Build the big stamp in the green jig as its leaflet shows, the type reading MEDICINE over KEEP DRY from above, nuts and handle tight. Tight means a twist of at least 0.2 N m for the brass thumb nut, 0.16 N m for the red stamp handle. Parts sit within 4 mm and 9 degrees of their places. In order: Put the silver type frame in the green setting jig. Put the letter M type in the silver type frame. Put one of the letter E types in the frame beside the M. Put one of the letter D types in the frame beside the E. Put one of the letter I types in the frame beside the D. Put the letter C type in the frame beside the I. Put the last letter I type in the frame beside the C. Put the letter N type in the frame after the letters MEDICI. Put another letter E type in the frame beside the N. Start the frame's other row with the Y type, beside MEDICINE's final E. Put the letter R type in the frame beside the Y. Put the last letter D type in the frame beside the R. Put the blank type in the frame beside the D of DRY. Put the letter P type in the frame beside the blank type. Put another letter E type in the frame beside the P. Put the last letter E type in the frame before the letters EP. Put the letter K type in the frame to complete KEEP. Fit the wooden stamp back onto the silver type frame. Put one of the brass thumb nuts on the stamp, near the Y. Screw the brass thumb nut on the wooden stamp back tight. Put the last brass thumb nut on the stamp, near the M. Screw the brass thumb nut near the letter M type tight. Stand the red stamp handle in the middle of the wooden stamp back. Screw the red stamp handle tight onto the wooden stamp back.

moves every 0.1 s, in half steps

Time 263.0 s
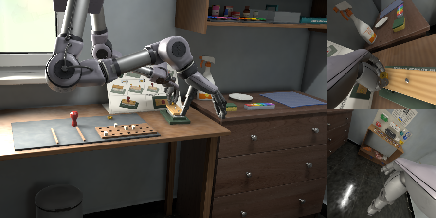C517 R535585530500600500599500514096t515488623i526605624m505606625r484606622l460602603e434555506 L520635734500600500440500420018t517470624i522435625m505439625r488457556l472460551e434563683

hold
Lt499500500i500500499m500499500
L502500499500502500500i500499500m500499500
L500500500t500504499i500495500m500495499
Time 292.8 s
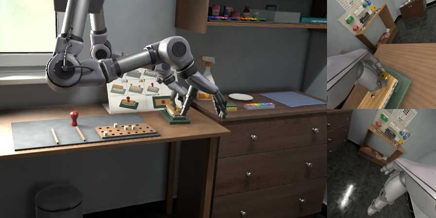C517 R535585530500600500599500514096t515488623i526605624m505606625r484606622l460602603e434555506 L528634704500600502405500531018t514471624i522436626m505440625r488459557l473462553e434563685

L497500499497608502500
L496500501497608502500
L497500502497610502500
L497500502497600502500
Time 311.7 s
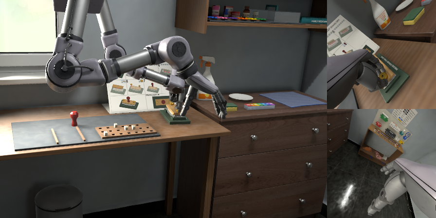C517 R535585530500600500599500514096t515488623i526605624m505606625r484606622l460602603e435555506 L529635704499600500489500401017t516470624i522438625m505438625r489459562l473463556e452564658

L497500499501562497500l500500498
L497500499499558498500r500500497l500500498
L498500501500558500500
L498502501500556500500r500499497l500499498
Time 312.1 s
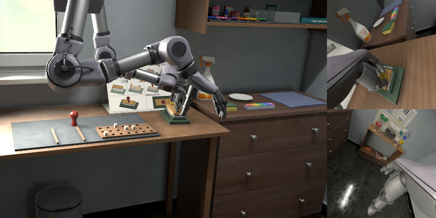C517 R535585530500600500599500514096t515488623i526605624m505606625r484606622l460602603e435555506 L529635704499600500447500415017t516470624i522438625m505438625r488459558l473463554e441566659

L498500501499556498500
L498500501499556498500
L498500501500556500500t502471488r500499499l500499498
L498500501500556500500
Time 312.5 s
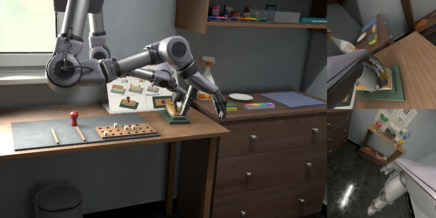C517 R535585530500600500599500514096t515488623i526605624m505606625r484606622l460602603e434555506 L528635703499600501417500444017t516470624i522438625m505438625r488458556l473461552e434567664

L498500501499546498500
L498500501499532498500
L498500501500524500500
L498500501498520501500
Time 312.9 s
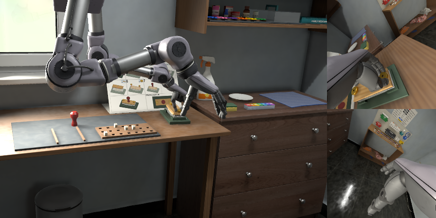C517 R535585530500600500599500514096t515488623i526605624m505606625r484606622l460602603e434555506 L528635704500600501406500465017t518469624i522437625m505438625r488458556l472461551e431566669

L500500500500492500500t498472489r500499499l500499500
hold
hold
hold
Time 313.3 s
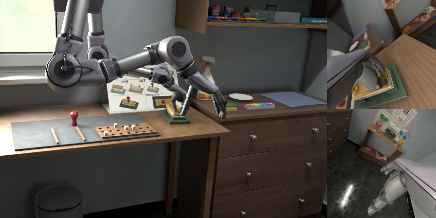C517 R535585530500600500599500514096t515488623i526605624m505606625r484606622l460602603e434555506 L528635704500600501409500459017t517470624i522437625m505438625r488457555l472460551e432566668

hold
L500500500500508500500
L500500500497522499500
L498502501497532499500
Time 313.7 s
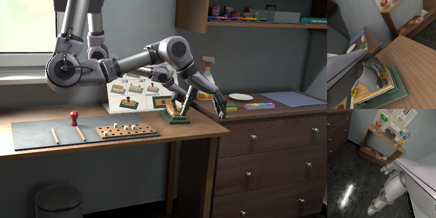C517 R535585530500600500599500514096t515488623i526605624m505606625r484606622l460602603e434555506 L528635704500600500405500469017t517470624i522437625m505438625r488457555l472460551e431566670

L498500501500534500500
L499500498500526500500
hold
L501500497498504501500
